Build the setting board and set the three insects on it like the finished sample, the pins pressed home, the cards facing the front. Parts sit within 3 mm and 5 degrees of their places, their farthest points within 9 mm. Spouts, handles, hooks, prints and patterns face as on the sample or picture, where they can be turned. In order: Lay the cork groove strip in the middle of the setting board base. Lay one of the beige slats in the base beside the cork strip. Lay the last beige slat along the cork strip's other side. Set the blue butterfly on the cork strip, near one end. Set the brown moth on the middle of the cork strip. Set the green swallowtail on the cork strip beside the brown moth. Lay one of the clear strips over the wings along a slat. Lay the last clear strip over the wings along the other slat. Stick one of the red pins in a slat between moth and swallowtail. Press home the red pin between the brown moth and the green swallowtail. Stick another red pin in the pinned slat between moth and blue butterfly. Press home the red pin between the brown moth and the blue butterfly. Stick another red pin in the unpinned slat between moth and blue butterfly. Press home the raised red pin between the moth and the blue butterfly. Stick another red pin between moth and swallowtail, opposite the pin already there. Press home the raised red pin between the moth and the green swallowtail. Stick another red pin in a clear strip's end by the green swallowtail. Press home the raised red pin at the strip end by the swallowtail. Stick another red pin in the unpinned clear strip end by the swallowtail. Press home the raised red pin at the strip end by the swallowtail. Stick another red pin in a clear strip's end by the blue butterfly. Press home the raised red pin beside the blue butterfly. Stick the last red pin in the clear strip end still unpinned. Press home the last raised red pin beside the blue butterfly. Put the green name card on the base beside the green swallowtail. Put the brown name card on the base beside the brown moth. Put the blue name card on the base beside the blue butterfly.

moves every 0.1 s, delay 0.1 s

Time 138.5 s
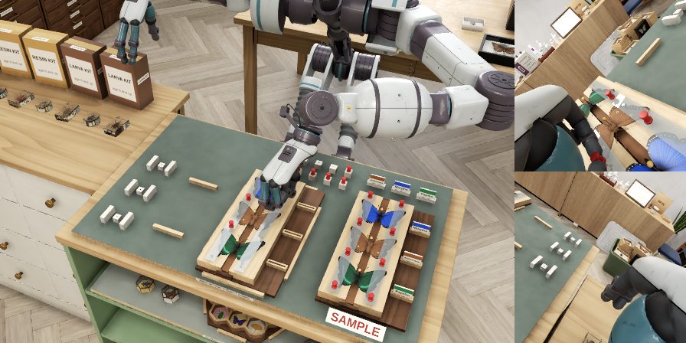C542 R416685592500600500463499407119t521486652i530630654m506630655e394687713 L510728476502599484566510575000t525453632i527428635m509445579e642683519

L499503500
L501502500
L502501500
L502501500
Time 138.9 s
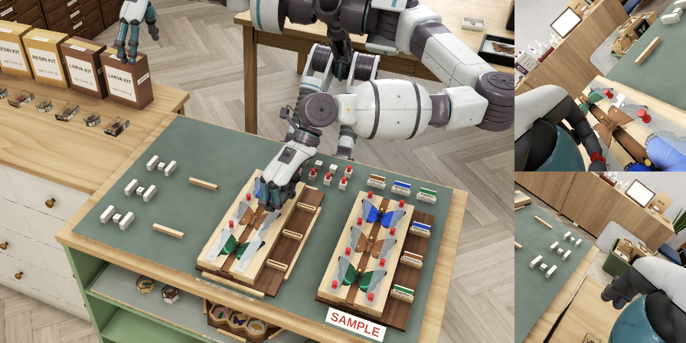C542 R416685593500600500463499407119t521486652i530630654m506630655e394687713 L511729476502599484566510575000t525453632i527428635m509445579e642683520

L501502500
L500503500
L500505500
L500506500t500496499i501504498m500499499
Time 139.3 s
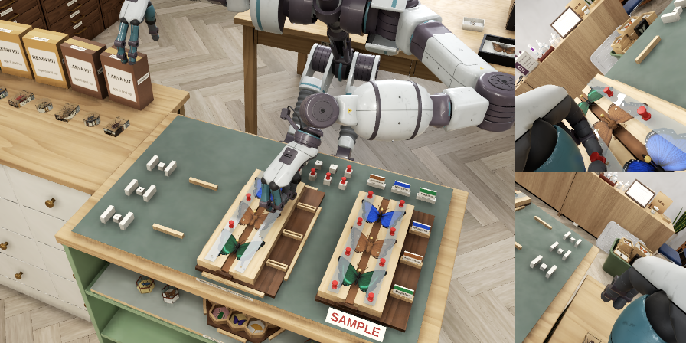C542 R416685593500600500463499407119t521486652i530630654m506630655e394687713 L511730476502599484566510575000t525453632i527428635m509445579e642684520

L500505500
L500503500
hold
hold
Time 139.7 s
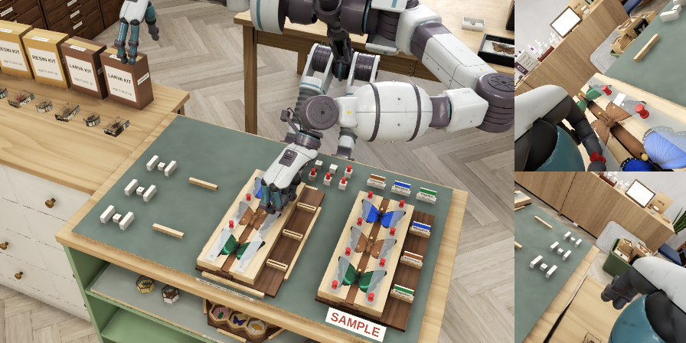C542 R416685593500600500463499407119t521486652i530630654m506630655e394687713 L511731476502599484566511575000t524453632i527428634m509444578e642684520

Lt500498499i500502499
L500501500t501500500i500501500
Lt500501500i500499500
Lt500501500
L500500500t500501500i500499500
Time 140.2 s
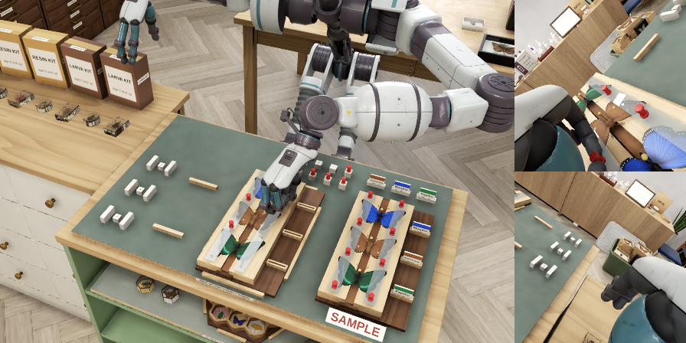C542 R416685593500600500463499407119t521486652i530630654m506630655e394687713 L511731476502599484566510575000t524454633i527427634m509444578e642684520

L500499500t500502500i500498500
L500494500t500504500i499496500
L500489500501500500500
L501486500503500499500t500504500m500501506e500489500
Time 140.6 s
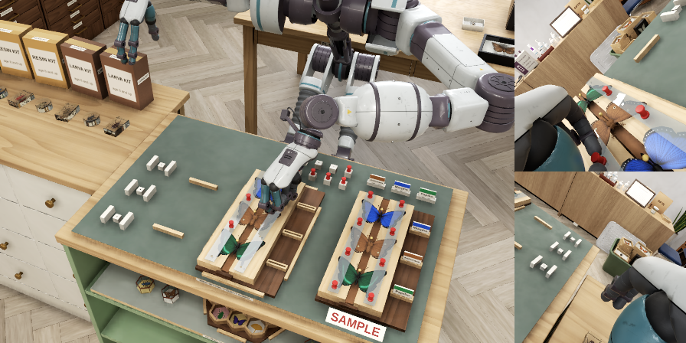C542 R416685593500600500463500407119t521486652i530630654m506630655e394687713 L511729476502599485566510575004t524458633i527424634m509444578e642684520

L502487501506500498500i500499501m500501507
L505490503509500497500t500503501m500500507
L508495505511500496500m500500508
L508500505510501496500m500500507
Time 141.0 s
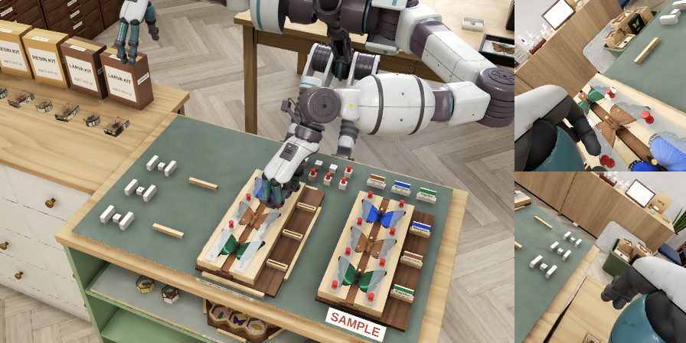C542 R416685593500600500463499407119t521486652i530630654m506630655e394687713 L513725478506600496566499575007t524461633i526422635m509445587e641680519

L506503504508501497500m500501506
L503506503
L501507501
L500509500
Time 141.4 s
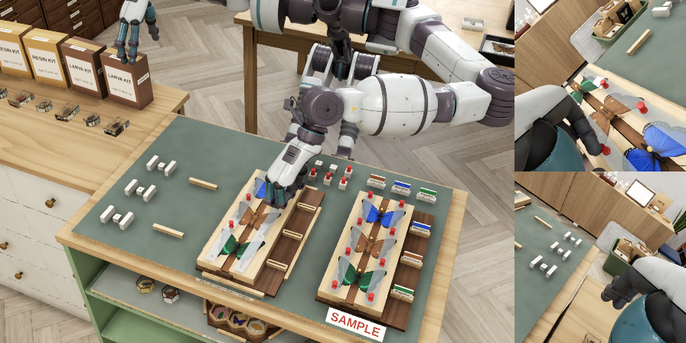C542 R416685593500600500463499407119t521486652i530630654m506630655e394687713 L515727479509600502567492574007t524462634i527423635m509446592e641680519

L500511500
L500511500i499499501
L500510500i499498502
hold
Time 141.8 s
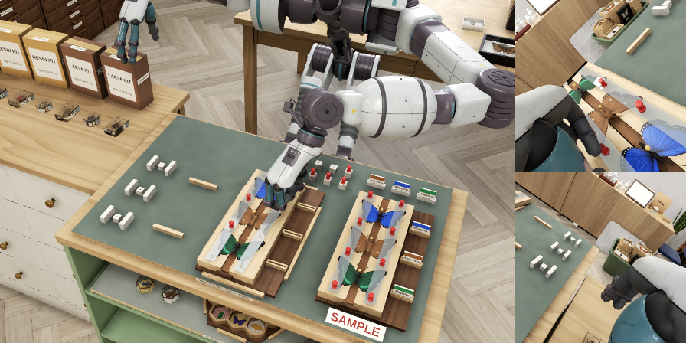C542 R416685593500600499463499407119t521486652i530630654m506630655e394687713 L514728479508600502567493574006t524462634i527424633m509446592e641681519

Li499497503
Li499497504
Li499496504
L501508500
L501503500e500495500
L502497501i498495505
L508495506499502499500
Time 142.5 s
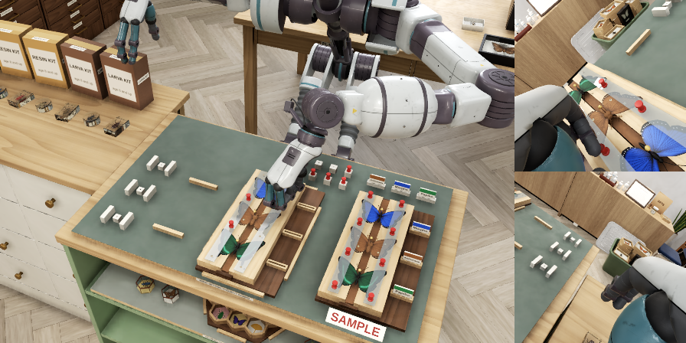C542 R416685593500600500463499407119t521486652i530630654m506630655e394687713 L515728479508600502567493574007t524462634i526423635m509446592e642680519

L515494512497504500500i499497502
L525494520496505500500
L532494527496506501500i500502498
L539497532496506501500i501503497e546501521
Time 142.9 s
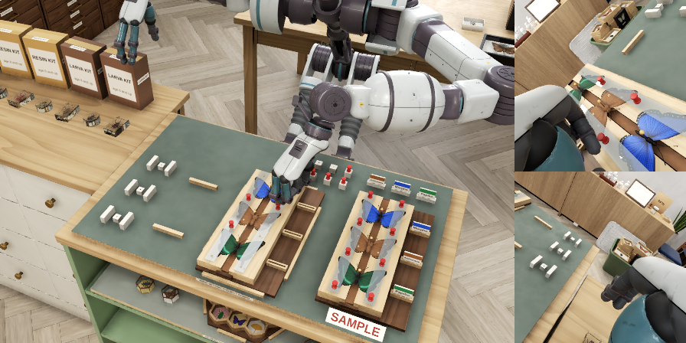C542 R416685592500600500463499407119t521486652i530630654m506630655e394687713 L522725485508600497571496571009t524462634i525419638m509446592e653680524

L543499535496506501500e551500526
L545501537496506501500e551500530
L545501537497506501500
L543504536497506501500
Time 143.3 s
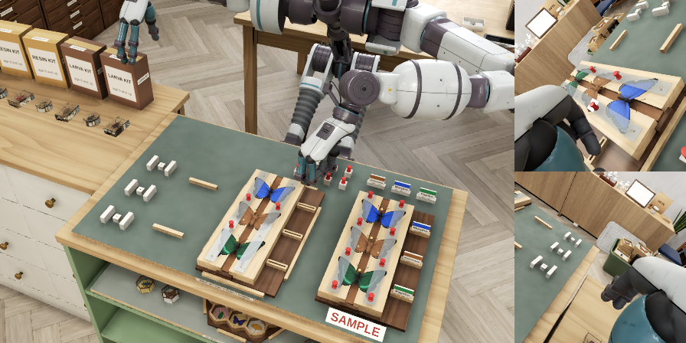C542 R416685593500600499463499407119t521486652i530630654m506630655e394687713 L539725499506599490576502564007t524462634i526422635m509446592e674681535

L540506533496507501500
L534510529496507501500
L527513523497506501500
L518517515498505501500
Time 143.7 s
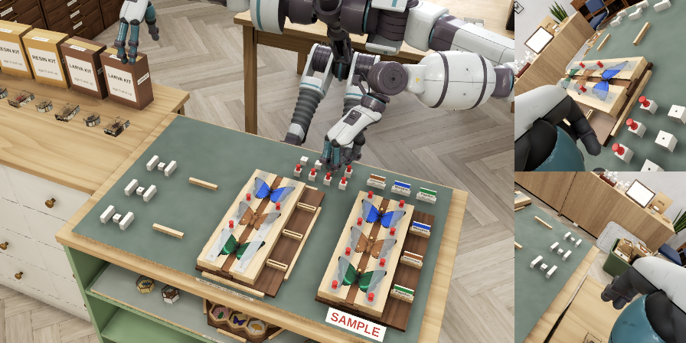C542 R416685593500600499463499407119t521486652i530630654m506630655e394687713 L555728511502598483582508557007t524462634i526422635m509446592e691684550

L511519508498503500500
L505518504
L501514502500501500500e503500503
L500508500
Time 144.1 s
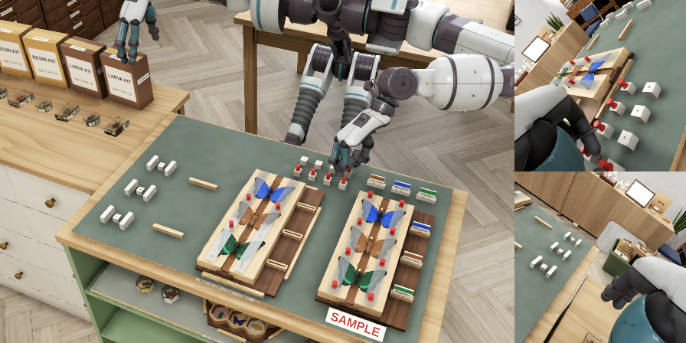C542 R416685593500600500463499407119t521486652i530630654m506630655e394687713 L559735514501598480584510553007t524462634i526422635m509446592e695685554

L500503499
hold
hold
Lt500499500i500502500
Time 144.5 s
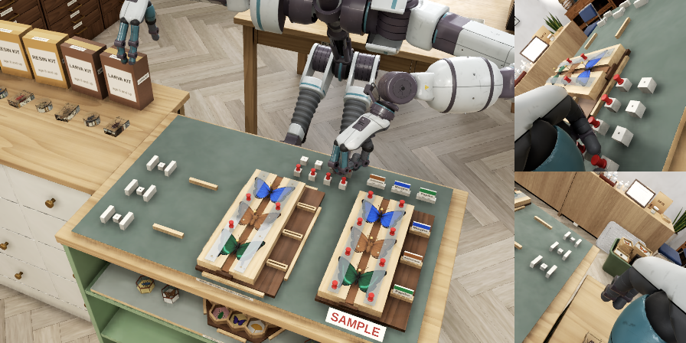C542 R416685593500600500463500407119t521486652i530630654m506630655e394687713 L559736514501598480584510553007t524461634i526422635m509446592e695685554

Lt500496500i500505500
hold
Lt500496500i500505500
Lt500497500i500505500
Lt500497500i500505500
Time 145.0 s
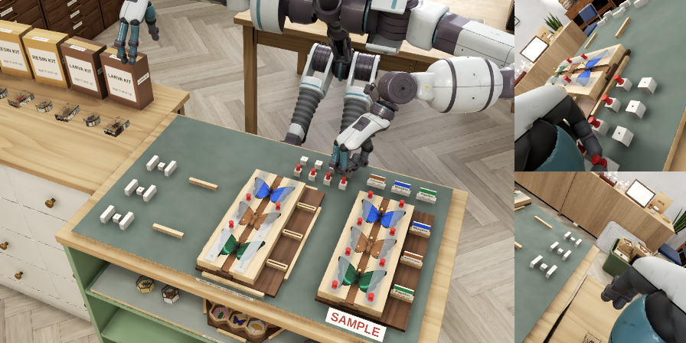C542 R416685593500600500463499407119t521486652i530630654m506630655e394687713 L559736514501598480584510553000t524457634i527428636m509446592e695685554

Lt500501499i500501499
Lt501499498i501502498m500500499
Lt501496497i501503497m500501496
Li501504498
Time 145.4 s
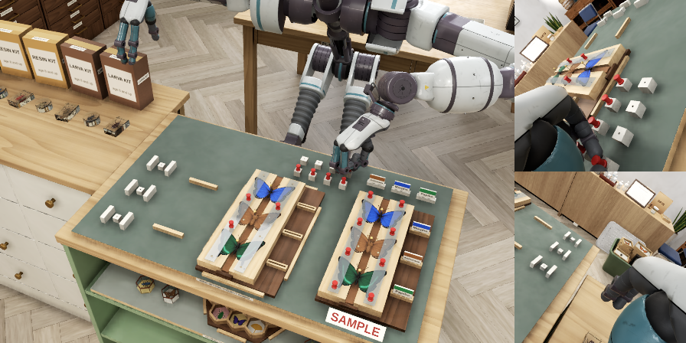C542 R416685593500600500463499407119t521486652i530630654m506630655e394687713 L559736514501598481584510553000t524457633i527429635m509446591e695685554

Lt501495498i501505498m500500496
Lm500500496
L500499500i500504499m500500496
L500492500m500500496
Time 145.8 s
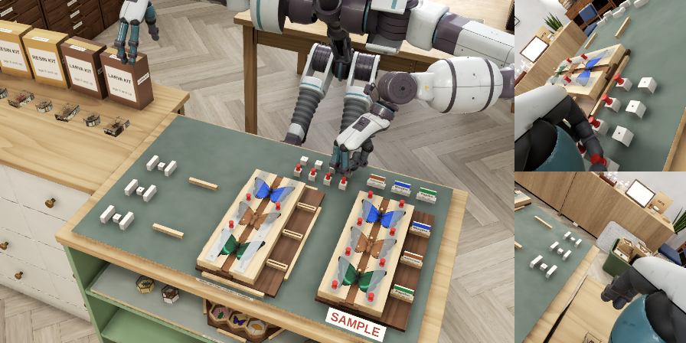C542 R416685593500600500463499407119t521486652i530630654m506630655e394687713 L559736514501598481584510553000t524456632i528430634m509446586e695685554

L499484499m500500496
L496480496500498500500t501495499m500500496
L491481491500497500500
L484483484500496500500i501505498m500499497
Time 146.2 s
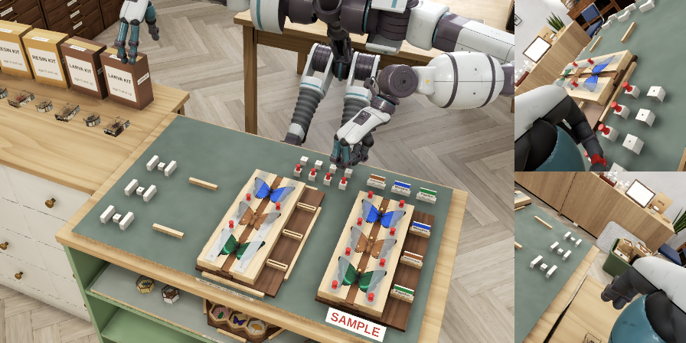C542 R416685593500600500463499407119t521486652i530630654m506630655e394687713 L557729513501598481583510555000t525456633i527430635m509446581e693684552

L478486477500496500500
L471490469500496499500e467494469
L466493463500495500500t500495498m500499499e462495467
L462495460499495500500e459496467
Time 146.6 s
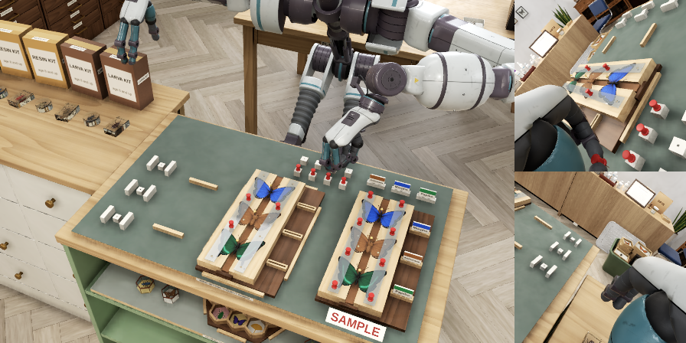C542 R416685593499600500463500407119t521486652i530630654m506630655e394687713 L546724501503598481580509560000t524456633i527431635m509445579e680682540

L460497459499495500500e456499468
L460499458499496500500e456499471
L460500457499496500500e454500473
L460500457498496501500e454501476
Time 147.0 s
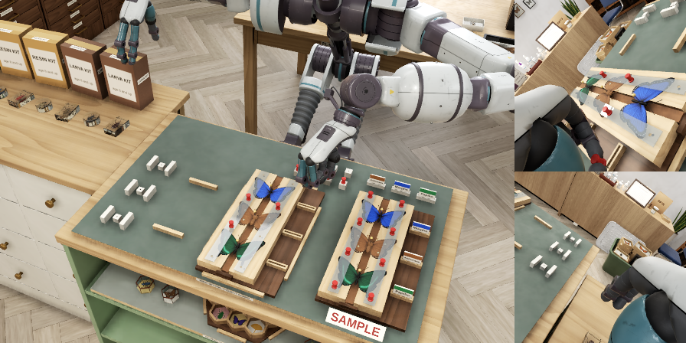C542 R416685593499600500463499407119t521486652i530630654m506630655e394687713 L530723484504598482576509565000t524456633i527431635m509445579e662681528

L460501458498495501500e453502478
L460501457499495501500e455500481
L461501458499495500500e454498483
L463502460499496500500
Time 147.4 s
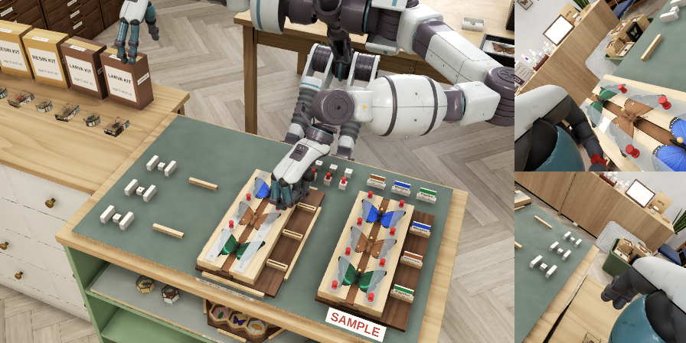C542 R416685593499600500463500407119t521486652i530630654m506630655e394687713 L513723467505598482571509570000t524456633i527431635m509445579e642680520

L466503464498496500500
L473505471498496501500
L480505478499496501500
L489506487e486501497
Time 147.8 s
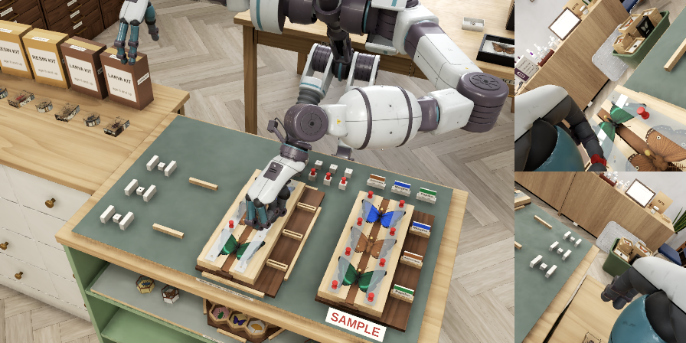C542 R416685592499600500463500407119t521486652i530630654m506630655e394687713 L501725455506598482567509574000t524456633i527431635m509445579e627682516

L496507494499499500500
L500506499
hold
hold
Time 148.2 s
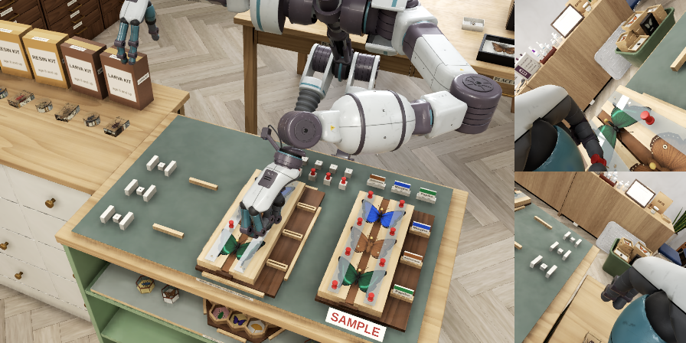C542 R416685593500600500463499407119t521486652i530630654m506630655e394687713 L500727453507598482566509574000t524456633i527431635m509445579e625682515

hold
L499500500500500501500
L498501500501500503500
L497502500502500505500
L498503500502500504500
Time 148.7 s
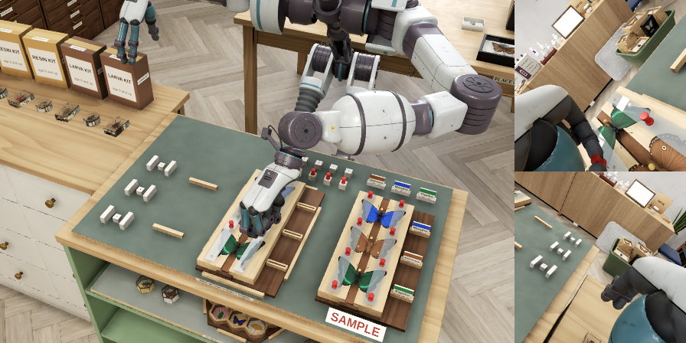C542 R416685593500600500463499407119t521486652i530630654m506630655e394687713 L500727454504598482566511574000t524456633i527431635m509445579e626683516

L500503500
L500503501
L500503501
L502502500
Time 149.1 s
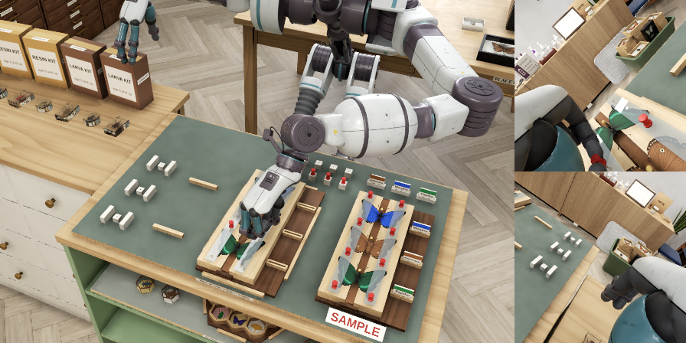C542 R416685593500600500463499407119t521486652i530630654m506630655e394687713 L499728454502599484566511574000t524456633i527431635m509445579e627684516

L504501499
L503501499
hold
L500503500
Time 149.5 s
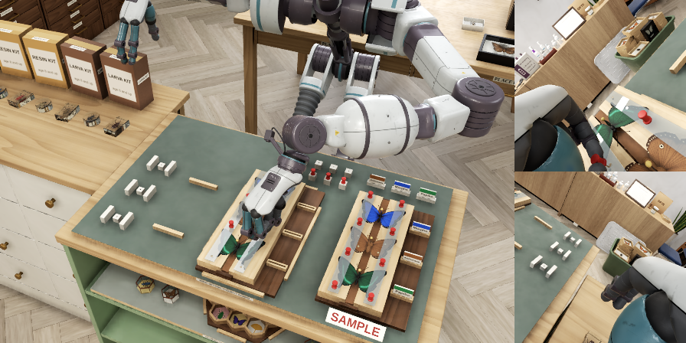C542 R416685593500600500463499407119t521486652i530630654m506630655e394687713 L500729454501599484566511574000t524456633i527431635m509445579e628685516

L500505500
L500506500
L501506500
L500505500
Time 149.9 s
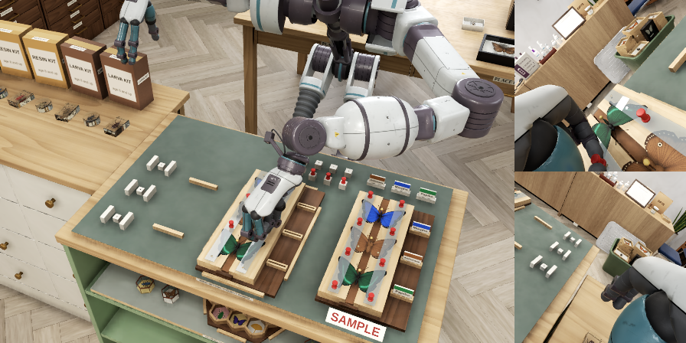C542 R416685593500600500463499407119t521486652i530630654m506630655e394687713 L500730454501599484566511574000t524456633i527431635m509445579e628686516

hold
hold
L500501500t502496499i501504499
Lt501498499i500502499
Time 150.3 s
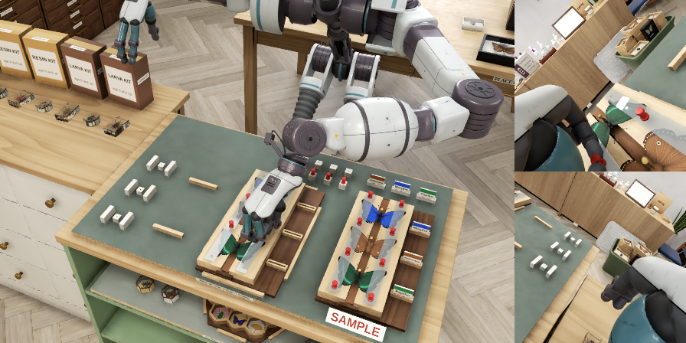C542 R416685593500600500463499407119t521486652i530630654m506630655e394687713 L500731454501599484566512574000t524455632i527431635m509445579e628686516

L500500500t500501500i499500500
Li500499500
Lt500501500
Lt500501500i500499500
